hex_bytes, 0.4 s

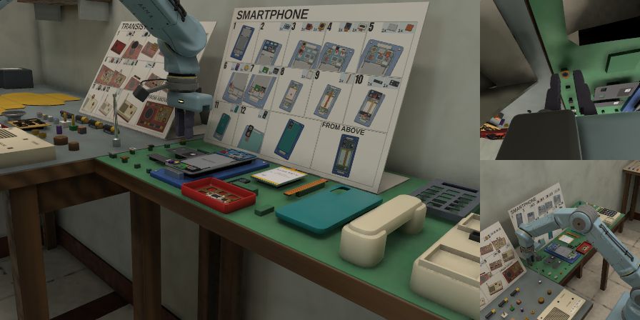R -119 192 874, 0 100 0, 73 0 -69, 19. Camera 222, 1 28 96, 100 -4 0

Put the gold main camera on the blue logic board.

80980D861800800823BBE
